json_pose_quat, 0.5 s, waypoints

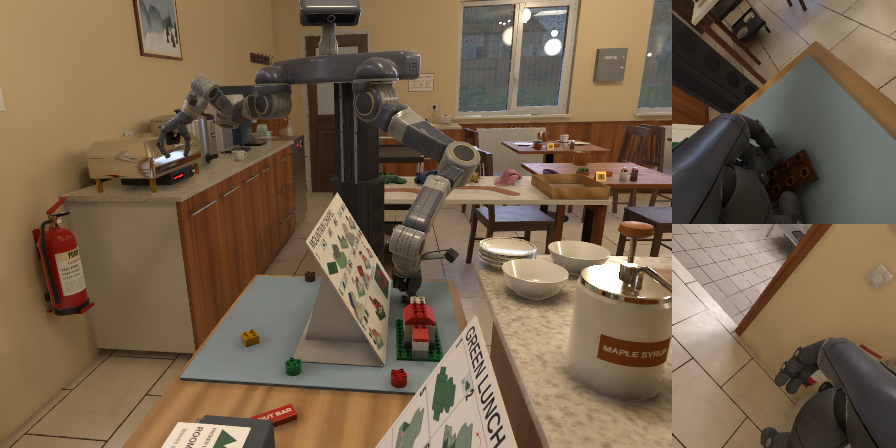R 357 -396 359, 0 0 -100, 72 -69 0, 42, tips 14 18 124, 23 75 125, 6 75 125, -10 40 66, -21 39 60. L 240 429 6, 0 0 -100, 88 48 0, 15, tips 17 -25 106, 18 -68 107, 6 -44 67, -10 -40 60, -21 -40 54. Base. Camera 1193 949 548, -75 -60 -29, -62 78 -3
{"right": {"position": [0.357, -0.396, 0.359], "rotation": [0.002, -0.920, -0.391, 0.000], "gripper": 0.042, "thumb": [0.014, 0.018, 0.124], "index": [0.023, 0.075, 0.125], "middle": [0.006, 0.075, 0.125], "ring": [-0.010, 0.040, 0.066], "little": [-0.021, 0.039, 0.060]}, "left": {"position": [0.240, 0.429, 0.006], "rotation": [0.000, 0.508, 0.861, 0.000], "gripper": 0.015, "thumb": [0.017, -0.025, 0.106], "index": [0.018, -0.068, 0.107], "middle": [0.006, -0.044, 0.067], "ring": [-0.010, -0.040, 0.060], "little": [-0.021, -0.040, 0.054]}, "base": [0.000, 0.000, 0.000]}

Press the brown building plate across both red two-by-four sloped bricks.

{"right": {"position": [0.357, -0.396, 0.360], "rotation": [0.001, -0.920, -0.391, 0.000], "gripper": 0.043, "thumb": [0.014, 0.019, 0.124], "index": [0.023, 0.076, 0.125]}, "left": {"position": [0.241, 0.430, 0.045], "rotation": [0.000, 0.459, 0.888, 0.001], "gripper": 0.001, "thumb": [0.017, -0.027, 0.105], "index": [0.018, -0.064, 0.106], "middle": [0.006, -0.045, 0.065], "ring": [-0.010, -0.041, 0.058], "little": [-0.021, -0.040, 0.053]}}
